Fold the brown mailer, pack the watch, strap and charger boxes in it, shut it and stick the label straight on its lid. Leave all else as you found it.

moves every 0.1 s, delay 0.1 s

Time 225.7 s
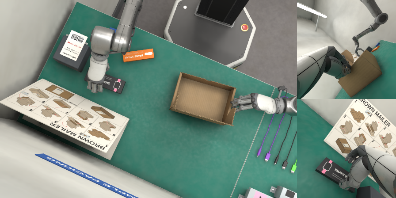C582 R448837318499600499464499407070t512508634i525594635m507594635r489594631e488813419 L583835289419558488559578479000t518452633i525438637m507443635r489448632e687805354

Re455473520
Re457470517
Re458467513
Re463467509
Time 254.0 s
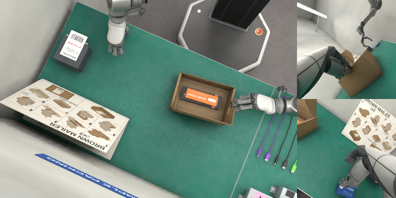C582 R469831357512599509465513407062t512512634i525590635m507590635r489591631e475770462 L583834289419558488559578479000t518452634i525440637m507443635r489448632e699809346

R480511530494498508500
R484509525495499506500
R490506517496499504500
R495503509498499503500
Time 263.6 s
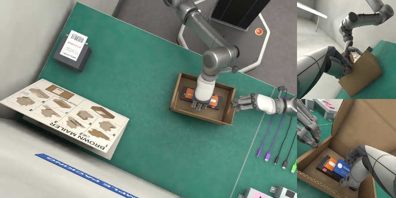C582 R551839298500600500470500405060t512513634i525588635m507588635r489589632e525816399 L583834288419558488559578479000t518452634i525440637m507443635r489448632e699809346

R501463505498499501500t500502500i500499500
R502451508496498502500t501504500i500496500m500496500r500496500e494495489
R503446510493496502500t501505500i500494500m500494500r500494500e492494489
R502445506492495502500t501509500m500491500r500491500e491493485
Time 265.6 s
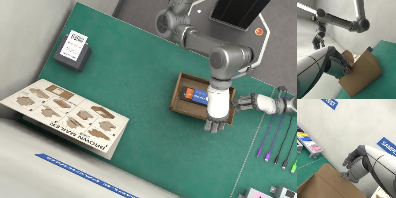C582 R549775268495595468488467406020t516532634i525568636m506568635r489569632e518795362 L583834288419558488559578479000t518452634i525440637m507443635r489448632e699809346

R499500501499500500500
hold
hold
hold
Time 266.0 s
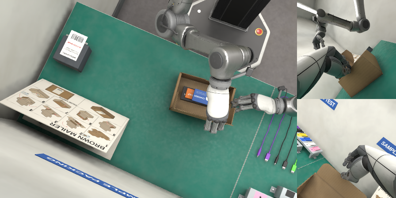C582 R549775268495594467488467407021t515532634i525568635m506569635r489569632e518795362 L583834288419558488559578479000t518452634i525440637m507443635r489448632e699809346

hold
R500499502
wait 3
R500514502 L499496502500500499500
R501529504499500499500 L498492504501500498500
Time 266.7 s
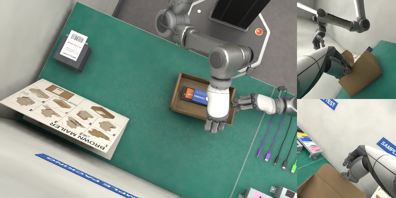C582 R549775268495594467488467407021t515532634i525568635m506569635r489569632e518795362 L583834288419558488559578479000t518452634i525440637m507443635r489448632e699809346

R500536506495500500500 L497495505501499498500r500501500
R500533509489500501500e497524539 L498501506501499498500t500498499m499501500r500497500
R501525510484500502500 L499507505t500498499
R501516511482500502500 L499507503t500498499m500501500r500501500
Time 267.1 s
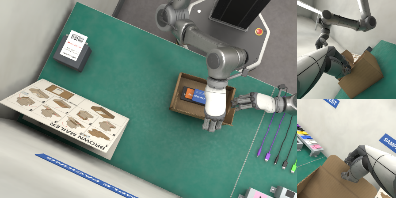C582 R550787270495592460488460409021t515532635i525569635m506569635r489569632e518803373 L582833290421560488561577481000t518453634i525442636m507444635r489448632e701808345

R502508508484500502500 L499506502t500495499i499507498
R501504505486500501500 Lt500495498m500501499
R500501502488500501500 Lt500496498
R498501502488500501500t500501500 Lt500496498
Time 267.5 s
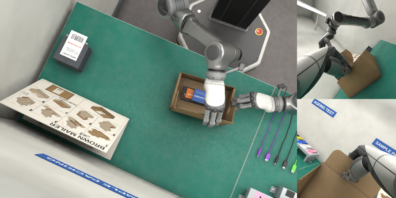C582 R550791272492581441489441420021t515532635i525569635m506569635r489569632e520811387 L582834290421560488561577481000t518451634i525440637m507443635r489448632e700808346

R498502501488500501500 Lt500497499
R498502500489500501500 Lt500497499
R498502500489500501500t500502499 Lt500497499
R497502499488500501500e511507516 Lt500497499
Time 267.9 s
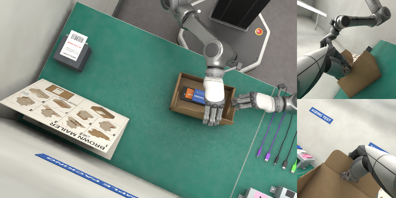C582 R550791272490570430491429430022t515531635i525570636m506569635r489569632e523814395 L582834290421560488561577481000t518451633i525439637m506444635r489449632e700808346

R495504496484500501500i500497500e513507517
R494505493481500502500e518508516
R494507492481500502500t500505499i499496499m500499500r500497500e522508513 Lt500496499
R495509492483500502500t501509498i499493498m500498499r500495500e513505507 Lt500497499
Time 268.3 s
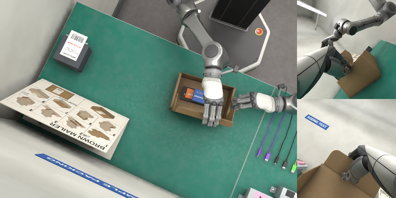C582 R549792270489555417492416446024t515530634i526572636m506569635r489569632e528817401 L583834290421560488561577481000t518451633i525439637m506444635r489449632e700808346

R499506504489499501500t501513497i498491497m500497499e499502509 Lt500497499
R504499520t501513497i499490498m500497499e486500515 Lt500497499
R507490531t500510497e486500521 Lt500497499
R508486533t500508498e496502522 Lt500497499
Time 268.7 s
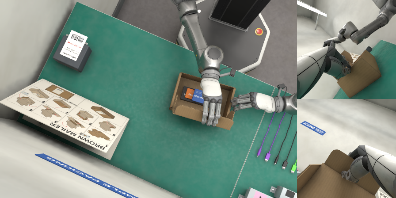C582 R550793272488542410495409459015t516536633i525568635m506566634r489565632e531819406 L582834290421560489561577481000t518451633i525439637m506444635r489449632e700808346

R506475525t500507498i499497499r500498500e502502513 Lt500497499
R502464515t500505499i500501500e499500499 Lt500497499
R501463508t499502500i500502501m500501501 Lt500497499
R500470504t498498501 Lt500497499
